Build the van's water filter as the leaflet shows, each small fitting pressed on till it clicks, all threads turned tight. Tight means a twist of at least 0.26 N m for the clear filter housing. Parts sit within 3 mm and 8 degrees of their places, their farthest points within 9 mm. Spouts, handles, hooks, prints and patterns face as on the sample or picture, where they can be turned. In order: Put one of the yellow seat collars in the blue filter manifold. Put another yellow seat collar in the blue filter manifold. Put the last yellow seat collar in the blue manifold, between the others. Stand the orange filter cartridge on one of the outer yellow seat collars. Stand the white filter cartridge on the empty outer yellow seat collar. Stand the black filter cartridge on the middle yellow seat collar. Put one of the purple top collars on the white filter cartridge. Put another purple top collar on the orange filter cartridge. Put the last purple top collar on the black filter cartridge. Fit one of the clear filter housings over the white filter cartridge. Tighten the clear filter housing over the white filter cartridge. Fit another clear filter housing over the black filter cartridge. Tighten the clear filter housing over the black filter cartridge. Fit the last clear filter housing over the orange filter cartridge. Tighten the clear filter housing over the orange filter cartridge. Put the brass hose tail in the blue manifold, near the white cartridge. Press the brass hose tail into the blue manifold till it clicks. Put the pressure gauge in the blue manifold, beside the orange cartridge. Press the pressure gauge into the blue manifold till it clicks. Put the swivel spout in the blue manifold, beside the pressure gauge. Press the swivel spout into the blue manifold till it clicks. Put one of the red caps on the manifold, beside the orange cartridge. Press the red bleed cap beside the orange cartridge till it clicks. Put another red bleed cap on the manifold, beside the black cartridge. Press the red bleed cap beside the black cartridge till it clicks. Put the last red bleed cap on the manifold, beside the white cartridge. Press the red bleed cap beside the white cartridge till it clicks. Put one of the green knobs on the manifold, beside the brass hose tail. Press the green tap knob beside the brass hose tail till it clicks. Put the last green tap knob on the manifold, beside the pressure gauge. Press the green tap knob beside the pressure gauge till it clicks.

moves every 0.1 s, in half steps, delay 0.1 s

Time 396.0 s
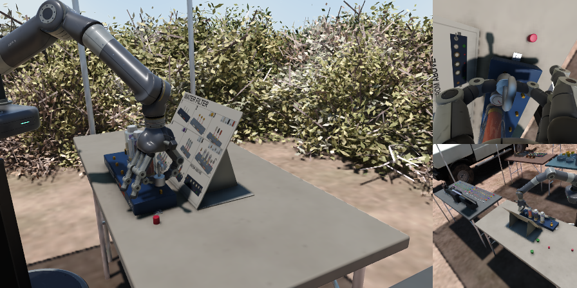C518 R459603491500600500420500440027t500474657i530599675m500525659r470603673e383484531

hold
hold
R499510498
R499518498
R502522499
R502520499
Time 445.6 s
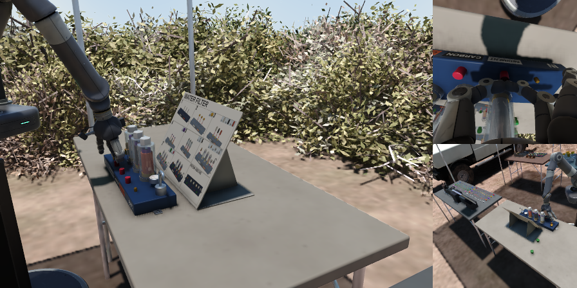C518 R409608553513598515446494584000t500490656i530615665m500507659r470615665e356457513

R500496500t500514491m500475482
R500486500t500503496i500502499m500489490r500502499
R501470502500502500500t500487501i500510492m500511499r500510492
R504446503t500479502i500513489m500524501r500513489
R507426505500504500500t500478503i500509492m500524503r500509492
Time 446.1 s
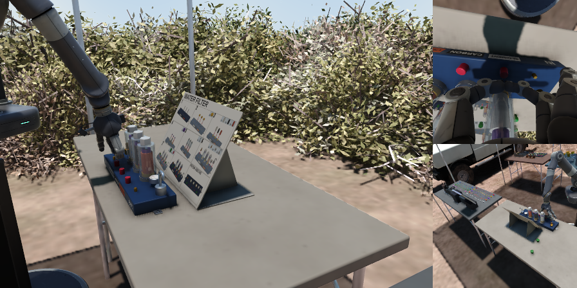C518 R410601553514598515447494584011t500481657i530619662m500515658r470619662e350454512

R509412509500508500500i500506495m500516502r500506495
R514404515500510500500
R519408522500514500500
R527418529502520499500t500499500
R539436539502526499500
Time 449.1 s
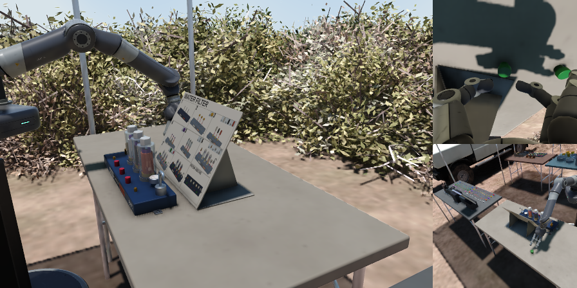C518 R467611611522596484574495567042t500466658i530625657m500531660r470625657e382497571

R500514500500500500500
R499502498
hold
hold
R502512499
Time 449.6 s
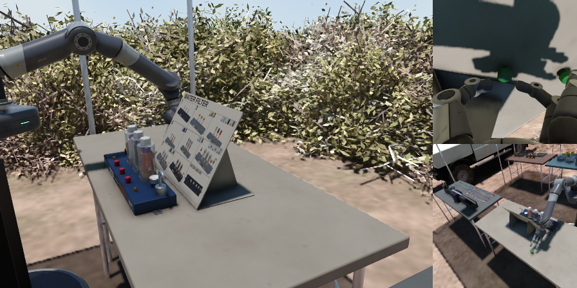C518 R467613611522596484574495567042t500466658i530625657m500531660r470625657e382498572

R504522498
R501528497
R502526499
R500522500
R500518500e506512495
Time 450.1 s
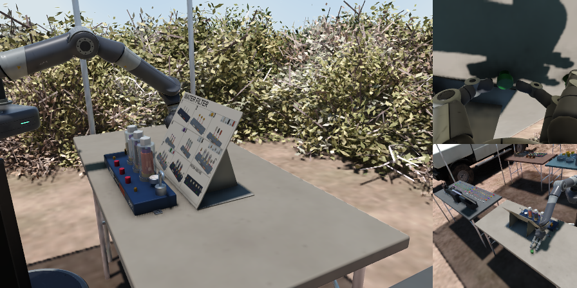C518 R467620610522596483574495567042t500466658i530625657m500531660r470625657e383503572

hold
R499502498
hold
hold
Rt500505500m500496500
Rt500513500m500488500
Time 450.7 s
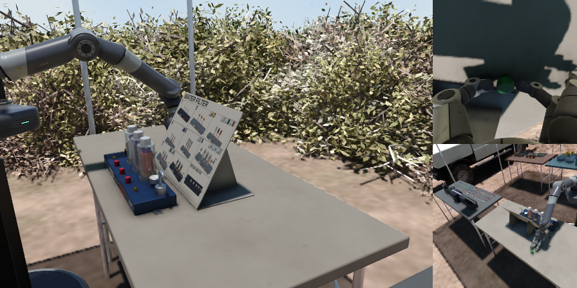C518 R467621610522596484574495567041t500466658i530625657m500531660r470625657e384503572

Rt500503499m500497499
Rt500507497i500496503m500489495r500496503
Rt500512493i500493506m500480488r500493506
Rt500517491i500493506m500473484r500493506
R500498500t500516492i500492506m500475487r500492506
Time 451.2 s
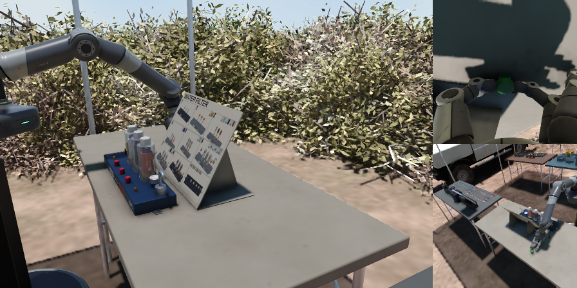C518 R467621610522596484574495567026t500474657i530620661m500523658r470620661e384503572

R500488500t500517492i500492506m500474487r500492506
R500472500i500492506r500492506
R500450500i500492505r500492505
R500430500i500492505r500492505
R499414498i500493504r500493504
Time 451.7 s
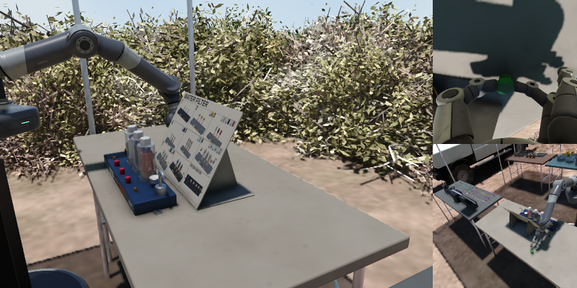C518 R467613611522596484574494567025t500475657i530608670m500523659r470608670e382497570

R499402498i500492504r500493504
R500398500
R498398501i500495503r500495502
R497402499i500495502
R493408495500498500500r500497501
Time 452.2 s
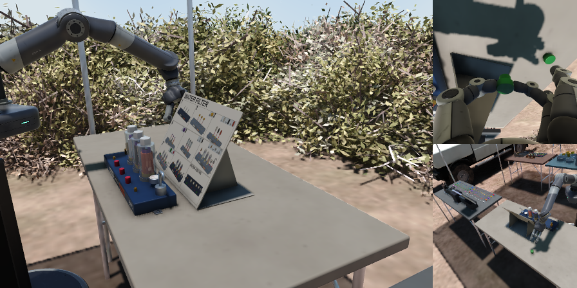C518 R467586610522596484574494567025t500475657i530599675m500523659r470599675e376483568

R480428487500492500500r500496501
R468450480498488501500
R455474471499484503500
R446492466501480502500
R440504463500478500500
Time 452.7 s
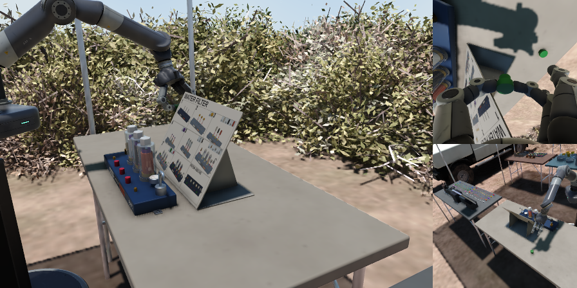C518 R459572605524596486566494575025t500475657i530595676m500523659r470594676e367467559

R437508462500476500500
R437510462500476500500
R438510459499476503500
R438508459499476503500
R439508461501476502500
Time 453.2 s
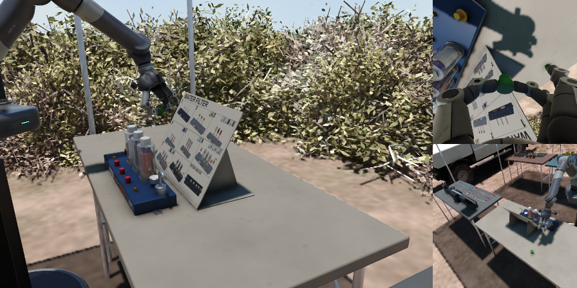C518 R442574595526596492547494588025t500475657i530595676m500523659r470594676e355454548

R439510461501478502500
R437510462501478502500
R439510461498476501500
R439512461498476501500
R440518464501478502500
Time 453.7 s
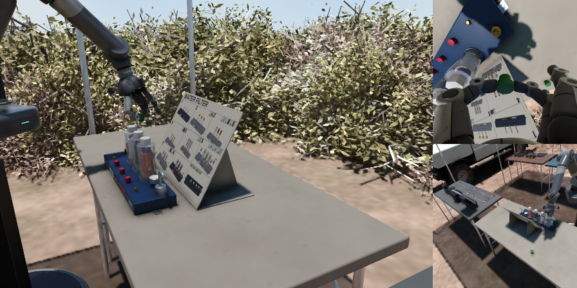C518 R425577584528596498525494597025t500475657i530595676m500523659r470594676e343446540

R443528465501478502500
R448542467498480501500
R452556470498482501500
R457566472501484502500
R460572473501484502500
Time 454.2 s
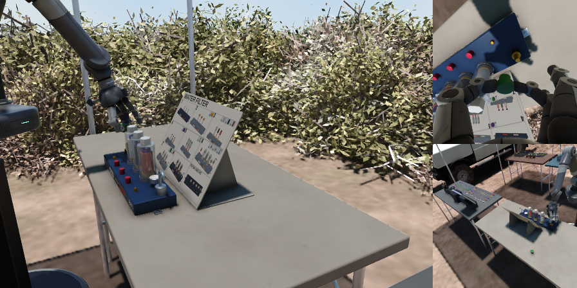C518 R410588575527596504506495600025t500475657i530595676m500523659r470594676e341445538

R462566476500486500500
R466556481500488500500
R476540487500492500500
R487524491500494500500
R494510496e503504507
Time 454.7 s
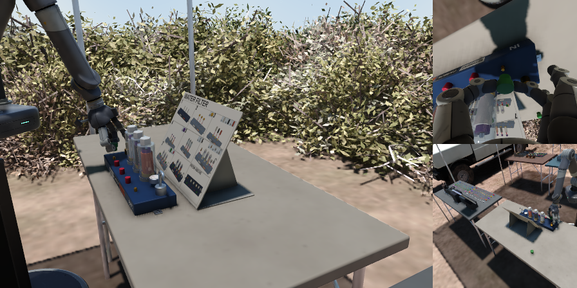C518 R402603570526596507495494600025t500475657i530595676m500523659r470594676e346448544

Re502502499
hold
hold
R502508499
R502516499
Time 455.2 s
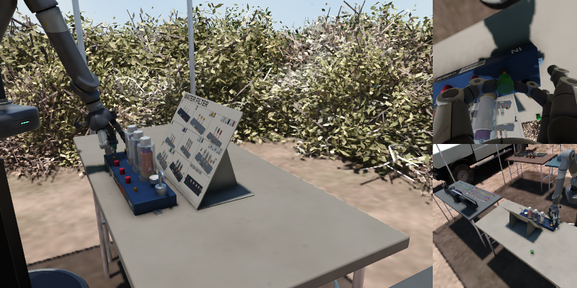C518 R401604570526596507494494600025t500475657i530595676m500523659r470594676e347448545

R502518499
R502516499
R499512498
R499510498
R500512500
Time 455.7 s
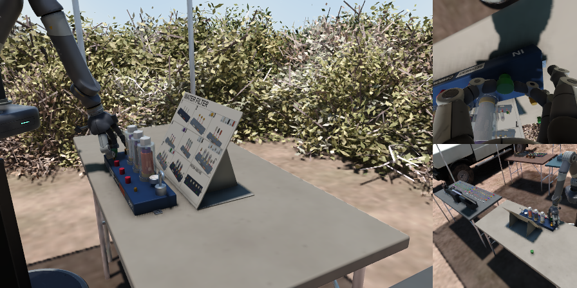C518 R401609569526596507494494600025t500475657i530595676m500523659r470594676e349451552

R500512500
hold
R500502500
hold
hold
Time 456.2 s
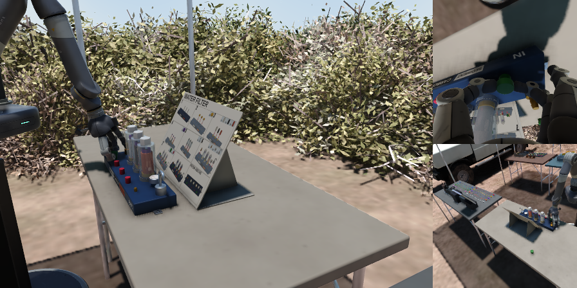C518 R401611569526596507494494600025t500475657i530595676m500523659r470594676e349452556

Rt500513494m500479491
R500500500t500505498m500492497
R500502500t500499500m500499500
R500500500t500498500m500501500
R500494500t500497500m500502499
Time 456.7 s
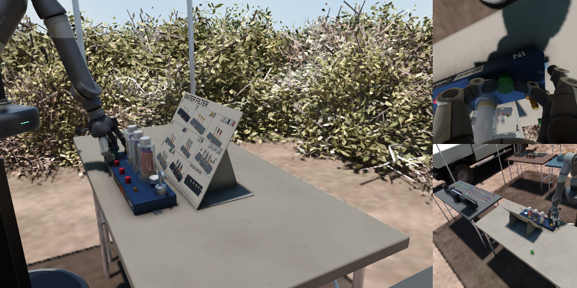C518 R401611570526596507494494600028t500474657i530595676m500525660r470594676e349452557

R502486499t500497500m500502499
R502474499t500497500i500504498r500504498
R504466498m500501500
R502474499i500514493m500501501r500515492
Rt500499501i500516490m500501501r500519490
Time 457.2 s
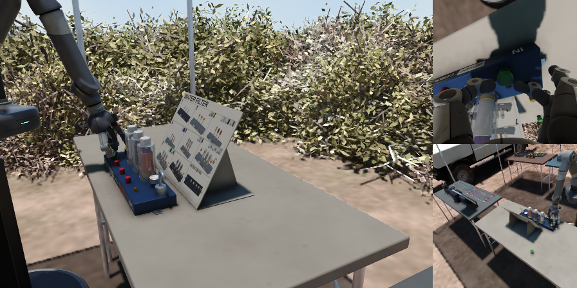C518 R402605569526596507494494600034t500470657i530598674m500527659r470597674e347448544

Ri500516490m500501501r500521487
Ri500514490r500515490
R502500499t500502500i500513490m500499500r500510492
Rt500506500m500495500
R500502500
